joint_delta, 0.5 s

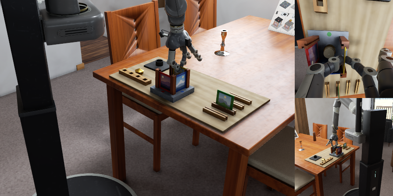R joints -15 51 -3 116 31 8 -44, 537 111 131, 12 5 -99, 91 39 13, 0, tips 0 -11 175, 30 103 174, 0 9 178, -30 109 170. Torso joints 938. Base. Camera -96 -1181 765, 30 82 -49, 94 -35 -1

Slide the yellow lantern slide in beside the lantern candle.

R512514512496503482500506t500495500i500499500m500505500r500499501 B500500500
